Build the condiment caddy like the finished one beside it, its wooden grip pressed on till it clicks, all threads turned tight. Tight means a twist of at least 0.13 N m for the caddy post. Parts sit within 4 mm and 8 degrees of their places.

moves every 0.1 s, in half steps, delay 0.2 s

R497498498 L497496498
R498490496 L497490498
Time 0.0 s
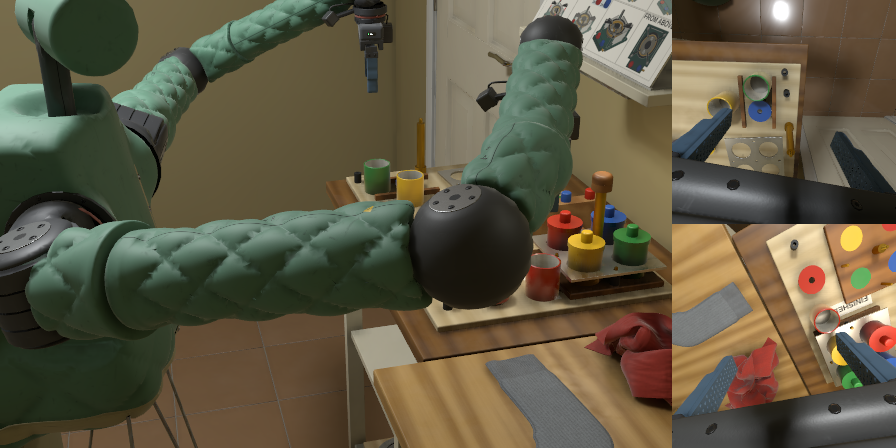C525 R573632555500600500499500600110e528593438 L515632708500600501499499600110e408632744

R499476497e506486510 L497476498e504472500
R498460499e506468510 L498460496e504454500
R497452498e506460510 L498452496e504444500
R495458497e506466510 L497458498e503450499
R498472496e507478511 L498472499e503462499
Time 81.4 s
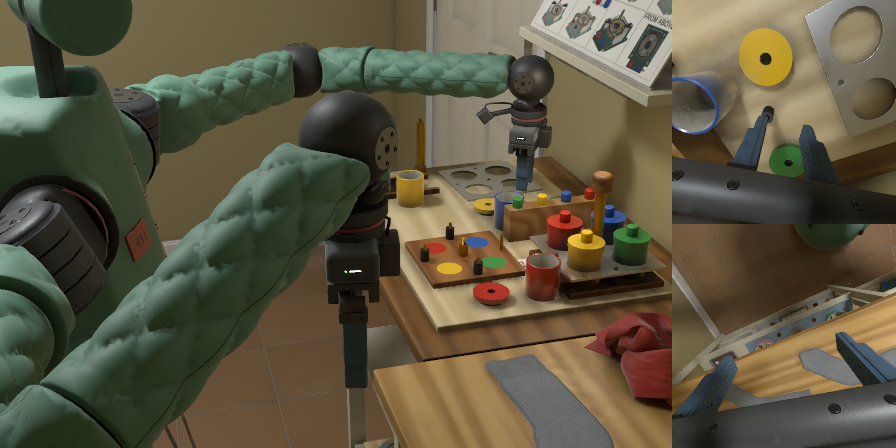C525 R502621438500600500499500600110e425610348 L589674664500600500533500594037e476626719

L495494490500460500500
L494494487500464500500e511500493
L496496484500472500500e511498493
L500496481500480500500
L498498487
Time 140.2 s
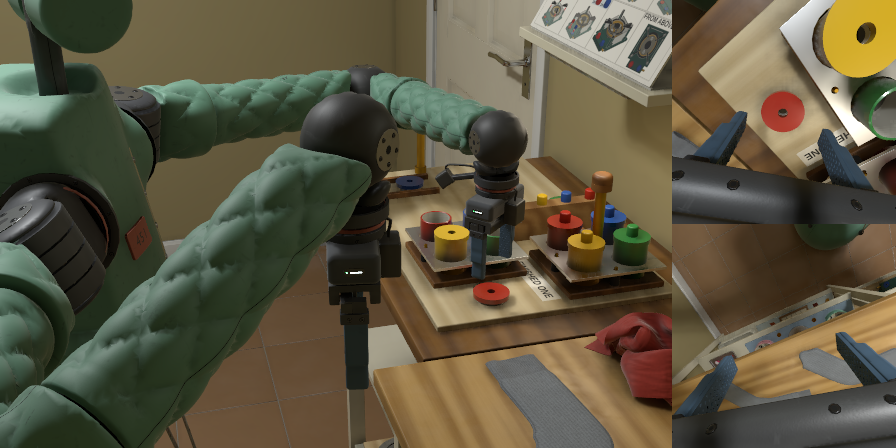C525 R502621438500600500499500600110e425609348 L560673574500600500561500579080e509631689

hold
hold
hold
L498498503
L497498505
hold
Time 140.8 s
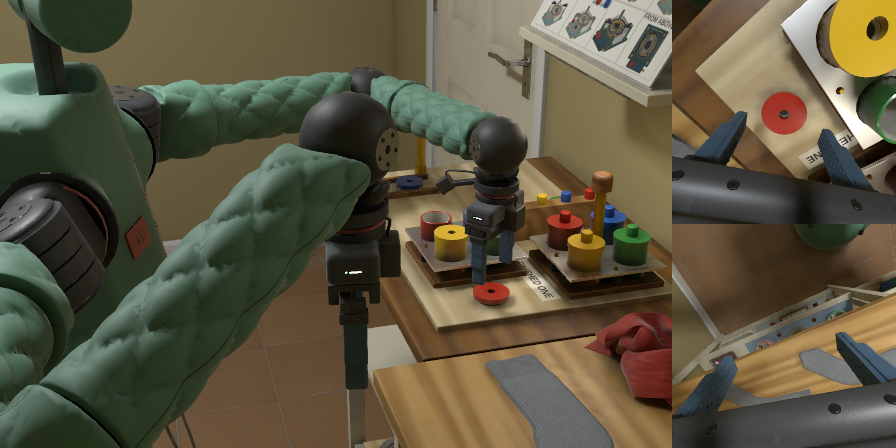C525 R502621438500600500499500600110e425609348 L560674574500600500561500579080e509631689

hold
hold
L498524499e504512493
L498550499e502524492
L499556502e499524497
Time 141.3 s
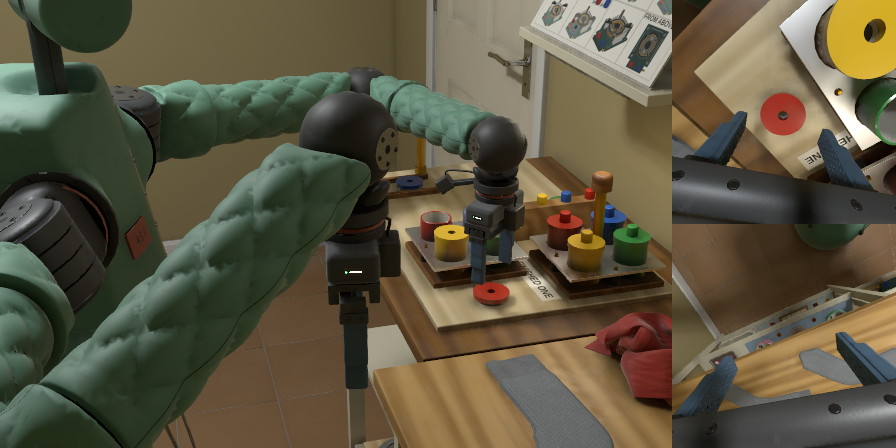C525 R502621438500600500499500600110e425609348 L559675574500600500561500579080e509632689

L499540502e500520496
L498522503
L497506501
hold
L497496501500500500471
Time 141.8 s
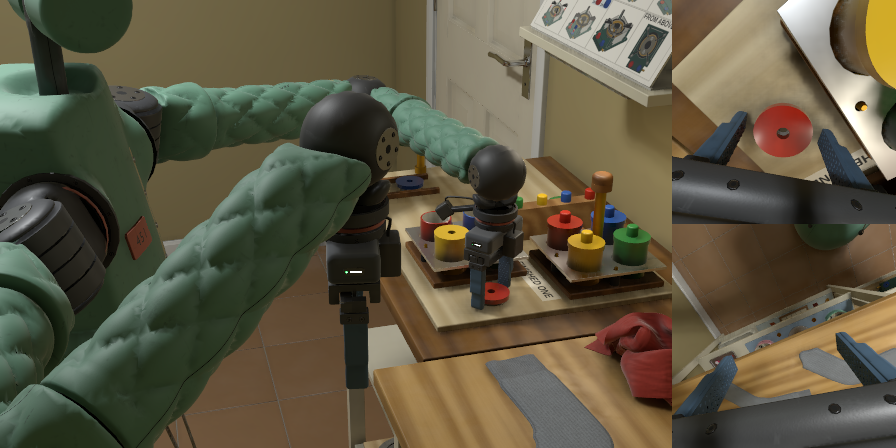C525 R502621438500600500499500600110e425609348 L559685574500600500561500579080e509636690

L499496502
L499498502
hold
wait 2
L498468503498500499500
L497434505
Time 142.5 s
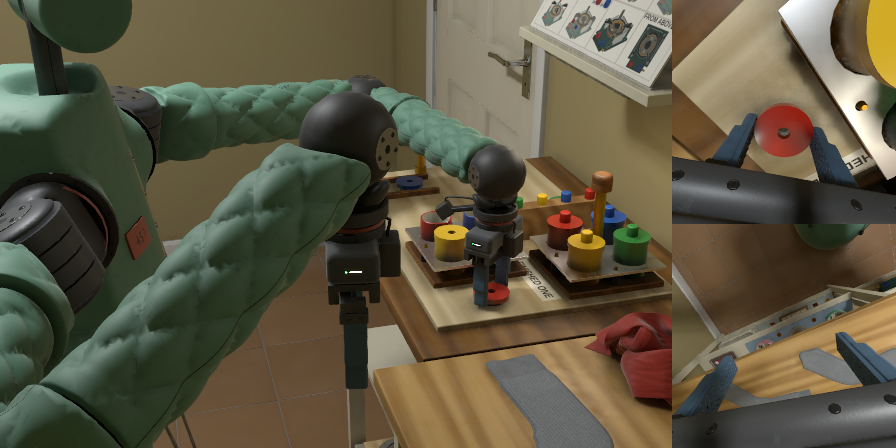C525 R502621438500600500499500600110e425609348 L559685574500600501561500579059e509636689

L493408512498500499500
L487402522498500499500
L481404540498500496500e478454533
L475420557498500496500e463462546
L468442576498500496500e445478560
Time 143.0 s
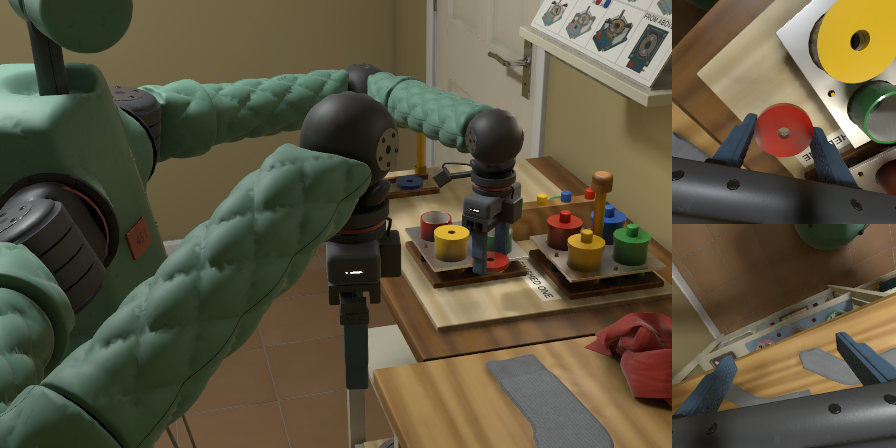C525 R502621438500600500499500600110e425609348 L558668576501600499561500579059e508629692

L463466589497500498500e429490567
Re506496501 L457488595497500498500
L457498595498500496500
L457516595498500496500e405506569
Re509496501 L464514588498500496500
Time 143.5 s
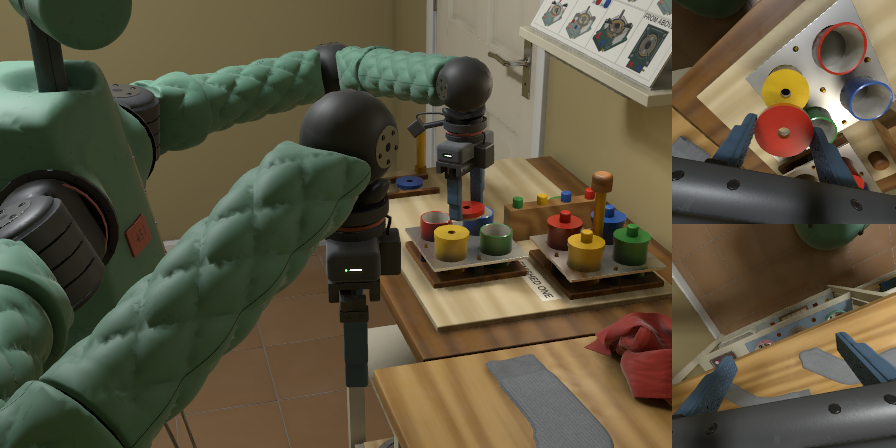C525 R502621438500600500499500600110e425608348 L550655596504600496561500579059e491622709

L470530566
L480538542
L492522516500500500500
L497508505
hold
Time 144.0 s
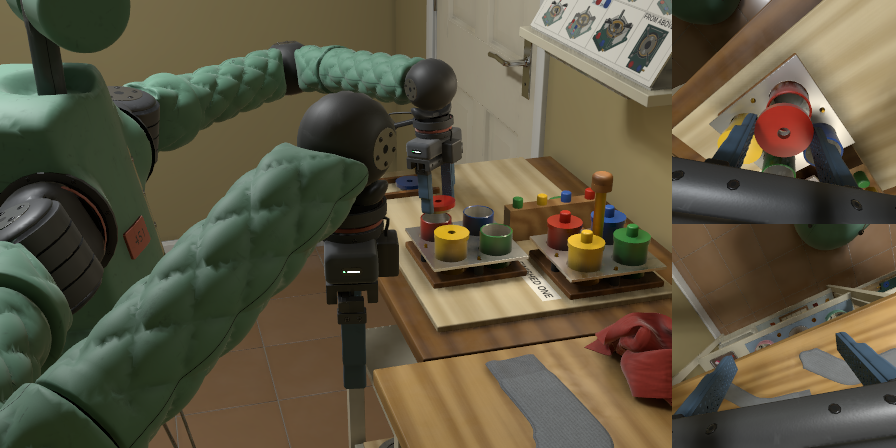C525 R502621438500600500499500600110e425609348 L541663616507600495561500579059e469625723

hold
hold
hold
hold
hold
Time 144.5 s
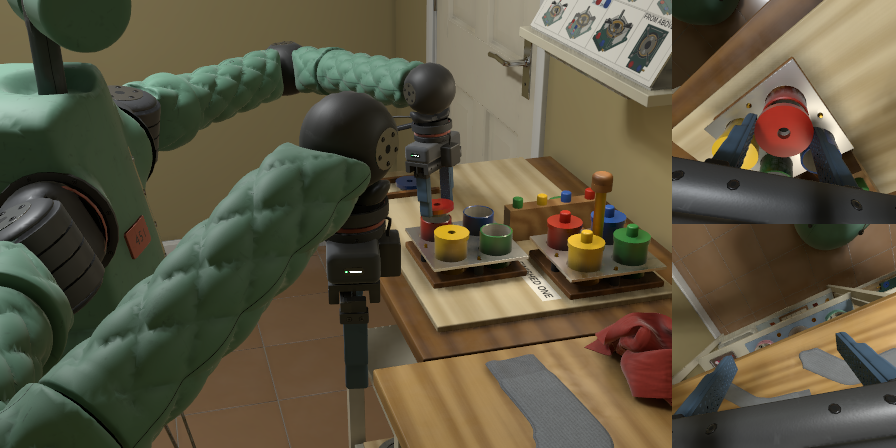C525 R502621438500600500499500600110e425609348 L541664616507600495561500579059e468625723

hold
hold
L500498500
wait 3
L496498502
L496502502498500499500
L496508502
L498510503e500500500
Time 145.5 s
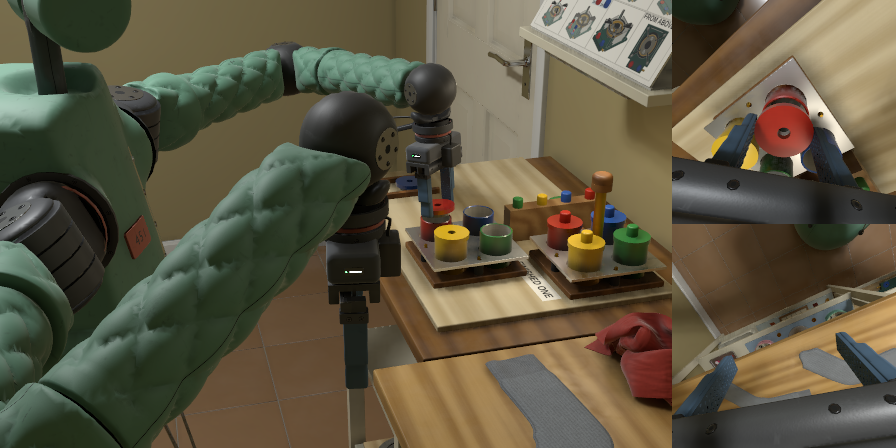C525 R502621438500600500499500600110e425609348 L541664616507600495561500579059e468625723

L498508503
L496502502
L493502503
L493498503
L495500504503500502500
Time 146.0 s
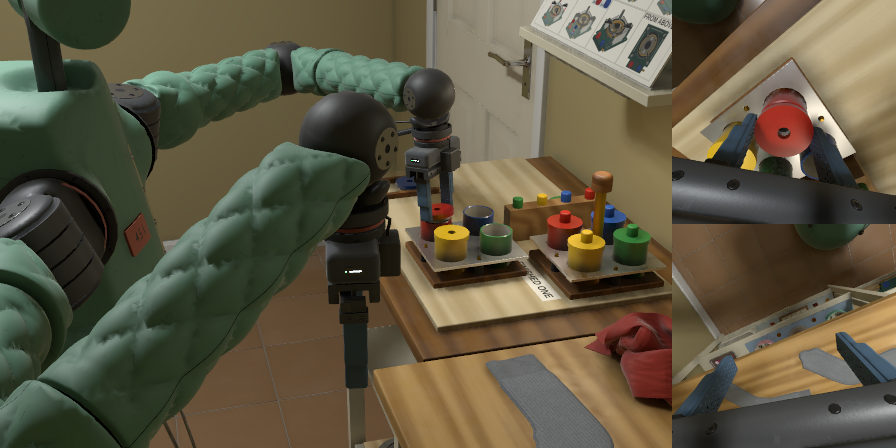C525 R502621438500600500499500600110e425608348 L541666616507600494561500579059e467625724

L496500502508500507500
L497500501508500510500
L500502500507500509500
L500502500503500507500
hold
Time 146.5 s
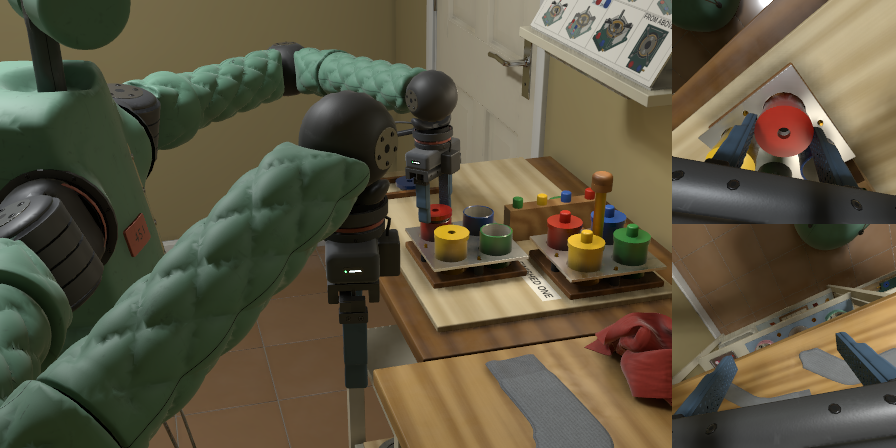C525 R502621438500600500499500600110e425608348 L540667616502600499561500579059e471625722

hold
hold
hold
L499502502
L499504502500500500513
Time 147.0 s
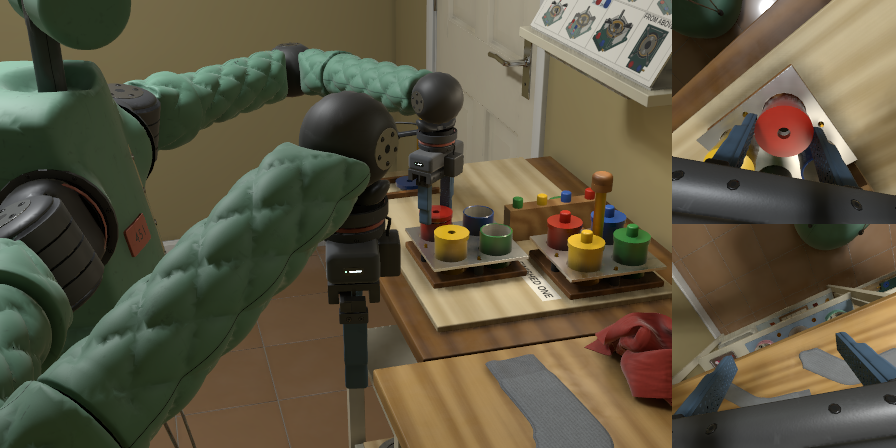C525 R502621438500600500499500600110e425608348 L541667616500600499561500579059e471626721

hold
hold
hold
L497494501
L497468505500504500500
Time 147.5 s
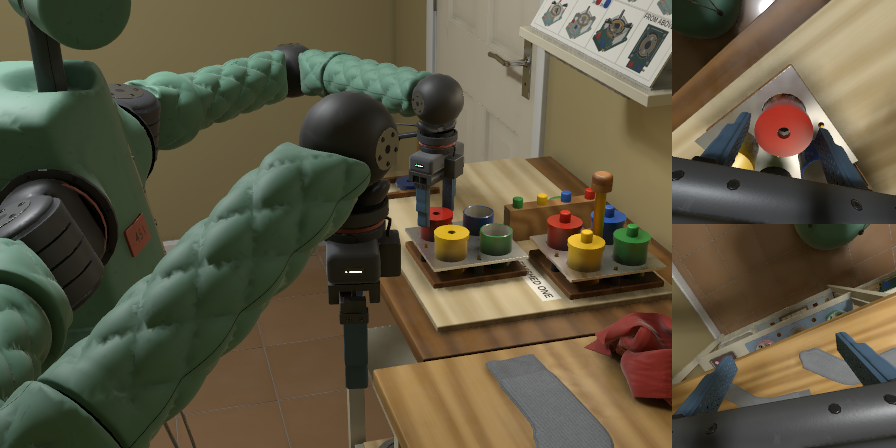C525 R502621438500600500499500600110e425608348 L541668616500600500561500579072e471626721

L498442515500508500500
L494444548500512500500
L493462582500518500508
L490488602500518500500
L492504607500518500500
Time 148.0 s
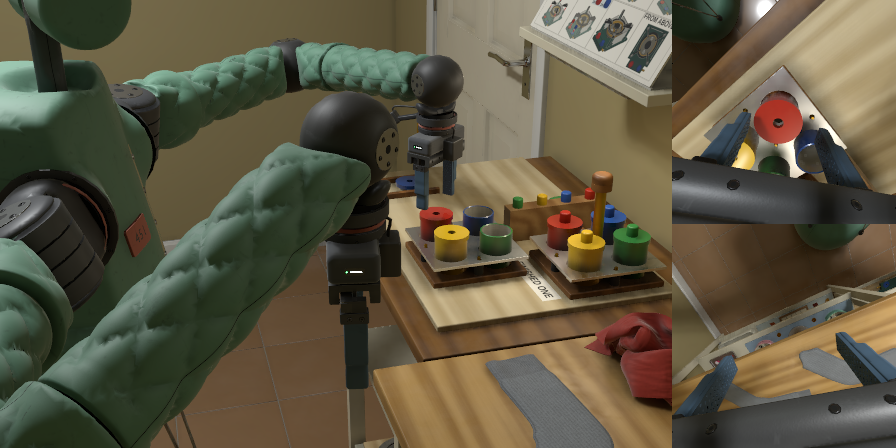C525 R502621438500600500499500600110e425608348 L540659623500600500566500575072e464622725

L492512607500518500500e419488533
L491512604501518498500
L491512604501518498500
L491512604500516500500
L491512604500516500500
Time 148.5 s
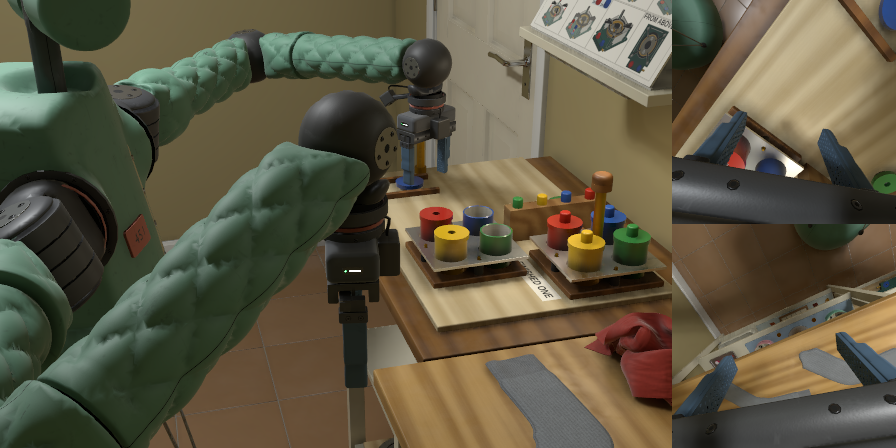C525 R502621438500600500499500600110e425609348 L538661650500600500578500563080e442620734

L491512604501518498500
L492512603501518498500
L491514604500516500500
L489518603500518500500
L491524593503518499500
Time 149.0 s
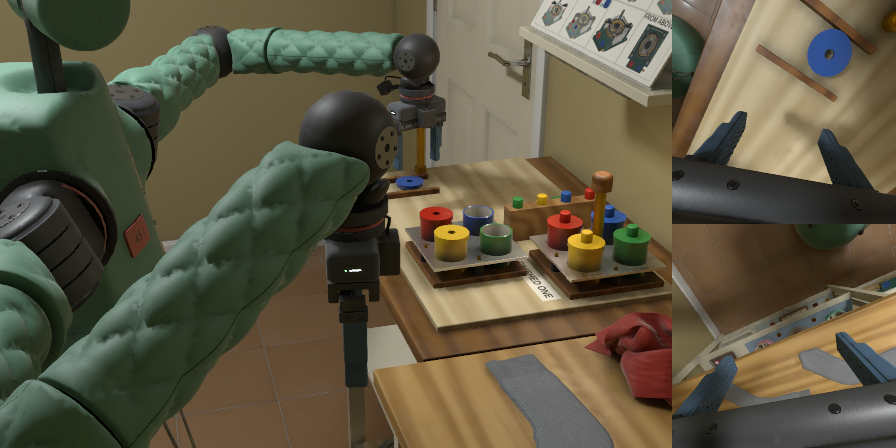C525 R502621438500600500499500600110e425609348 L536665678500600499587500549080e423618738

L494534569503514499500
L495538539501508498500
L496526514500504500500
hold
hold
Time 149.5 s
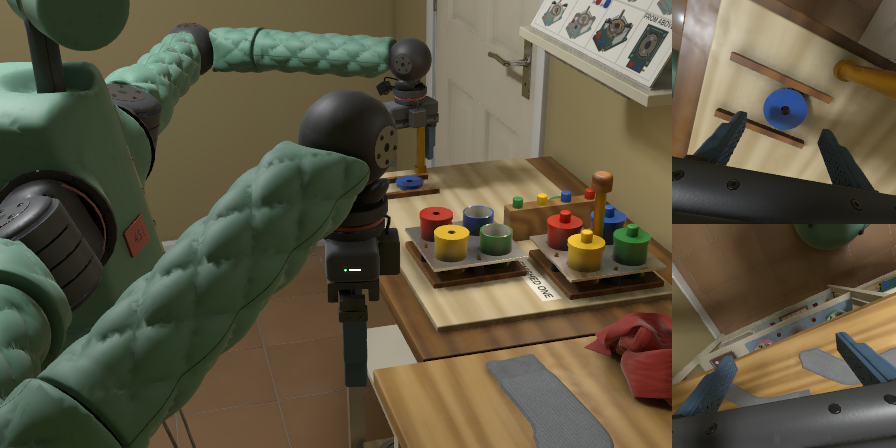C525 R502621438500600500499500600110e425609348 L535672696500600500592500539080e416617738

L499496497
hold
hold
hold
L498496496
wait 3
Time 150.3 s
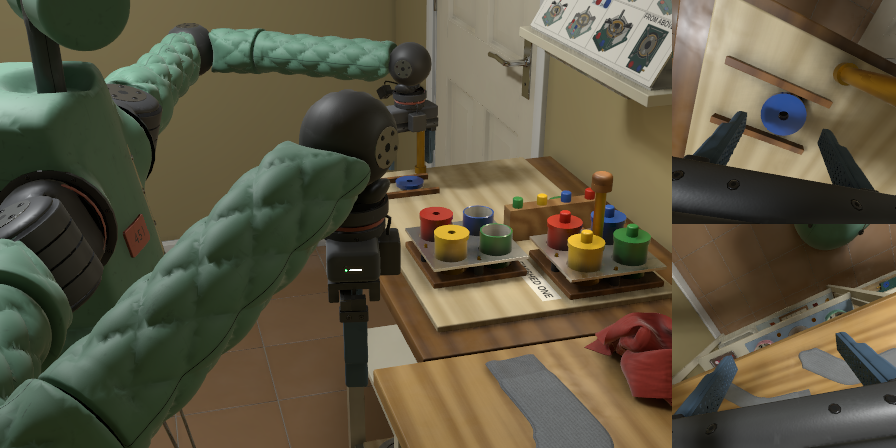C525 R502621438500600500499500600110e425609348 L535674696500600500592500538080e416617738

L498524499
L498550499
L498554499
L500540500
L498522499
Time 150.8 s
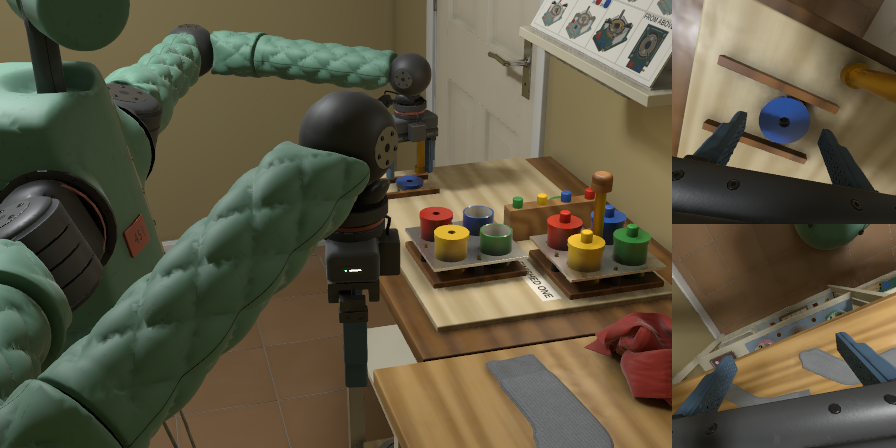C525 R502621438500600500499500600110e425609348 L535682696500600500592500538080e416618738

hold
hold
L498494499501500498470
L498496499
hold
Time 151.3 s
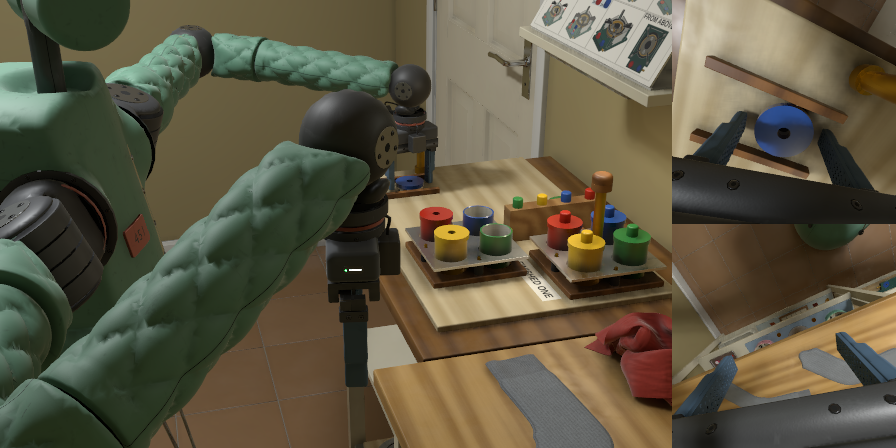C525 R502621438500600500499500600110e425609348 L535685696500600500592500538080e416618738

hold
hold
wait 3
L505466484500496500500
L511438467498490499500
L519432437498486499500e547502496
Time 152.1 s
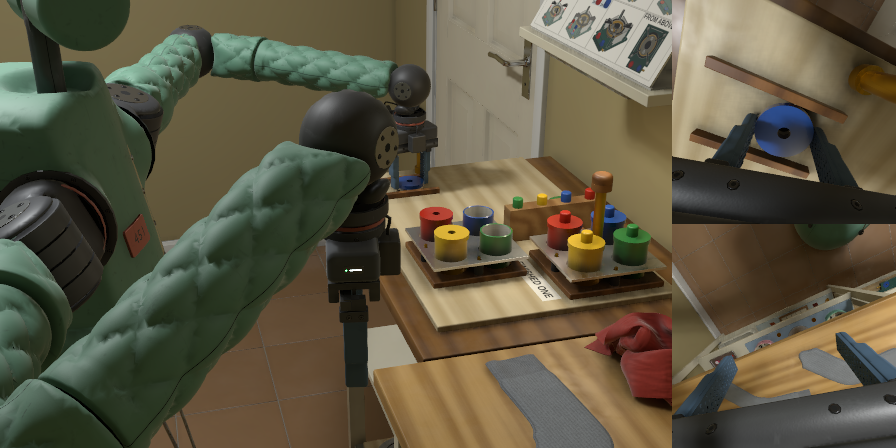C525 R502621438500600500499500600110e425609348 L535685696500600500592500538059e417618738

L525442412496482500500e565506492
L531452397496480500500e579508489
L533464394497480498500
L534468392498482499500
L533472394498482499500
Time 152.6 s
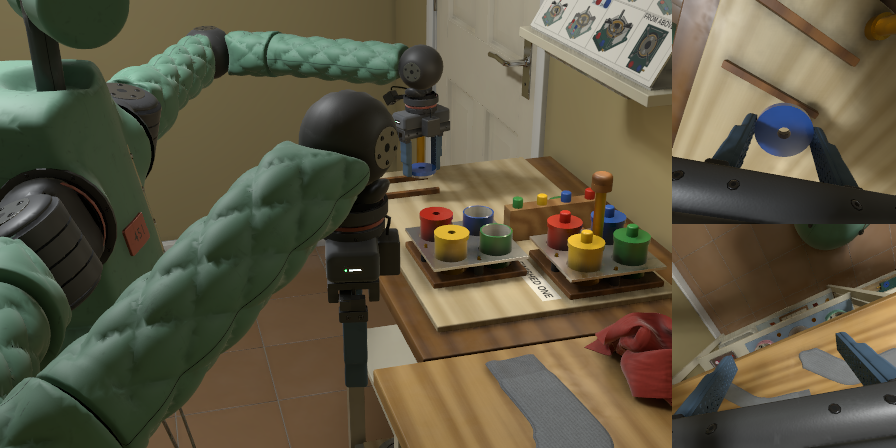C525 R502621438500600500499500600110e425608348 L542670676502600498585500552059e432620736

L534472392497480498500
L534472392497480498500e599508466
L535474391497482498500e599508464
L535474391498482496500e599508459
L534480392497480498500e601506453
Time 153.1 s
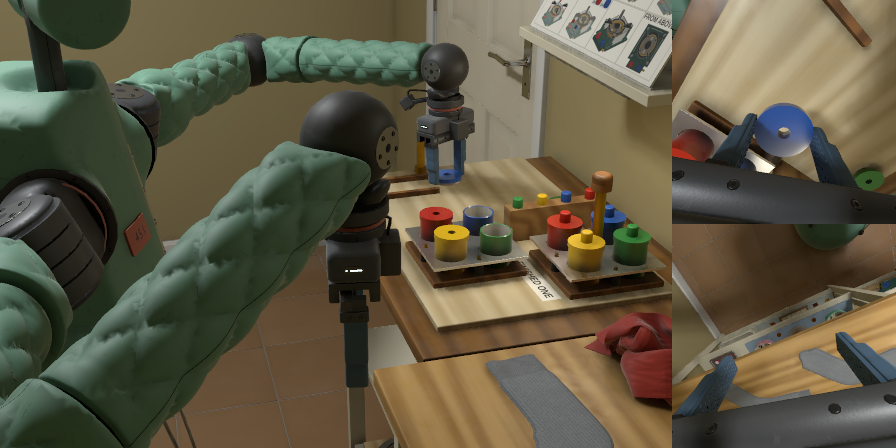C525 R502621438500600500499500600110e425608348 L552663648503600496575500566059e456622729

L532486396497480498500
L527504416498484496500
L517520445498488496500
L506518475498492499500
hold
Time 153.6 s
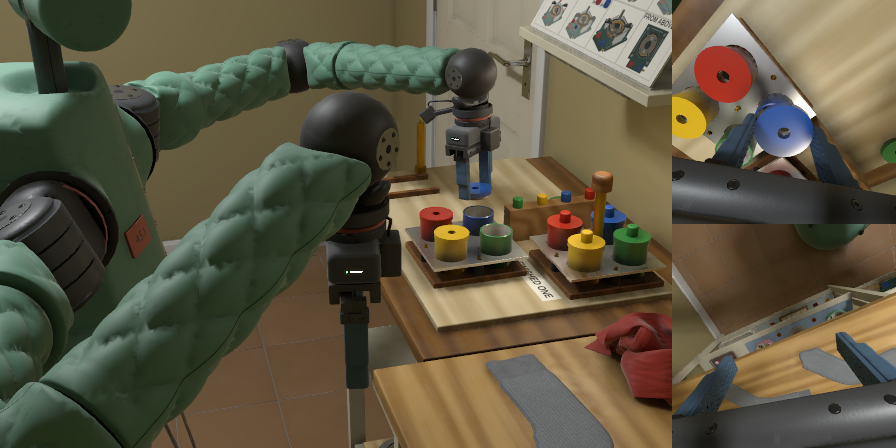C525 R503621438500600500499500600110e425609348 L561662622507600495563500578059e475625719

hold
hold
hold
hold
hold
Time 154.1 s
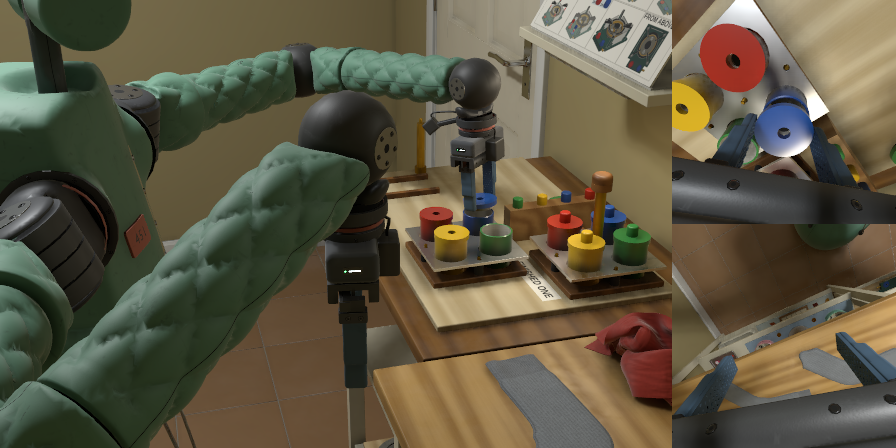C525 R502621438500600500499500600110e425609348 L561663620507600495561500579059e476625719

hold
L497498505
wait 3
L499498502
L499502502
L497508501
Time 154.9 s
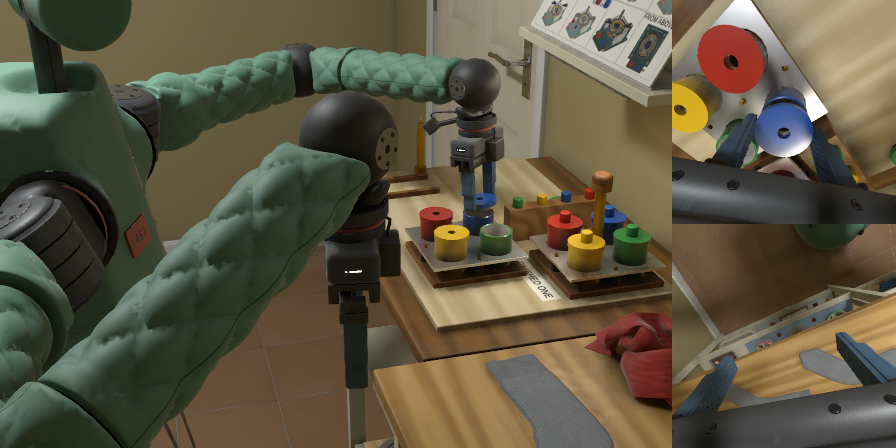C525 R502621438500600500499500600110e425609348 L561664621507600495561500579059e476625719

L497510501498500499500
L499506502
L496502502
L495500504
L494500506
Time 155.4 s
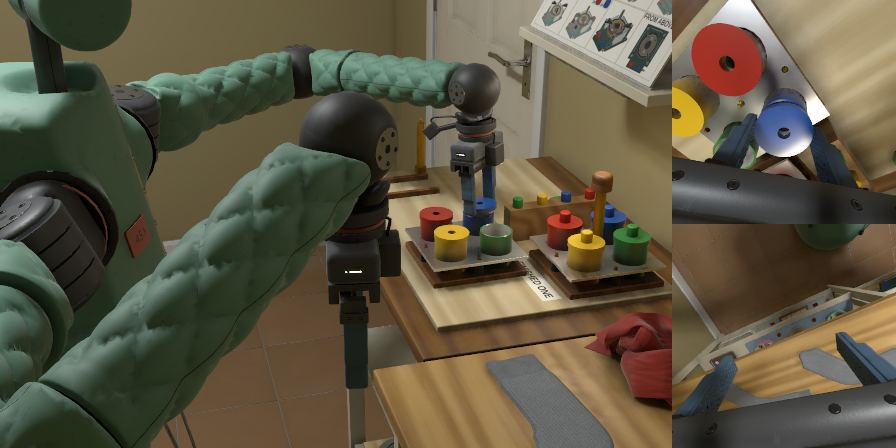C525 R502621438500600500499500600110e425609348 L561666621507600494561500579059e475626719

L495500504503500502500
L496500502508500507500
L497502501508500510500
L500502500507500509500
L500502500503500507500
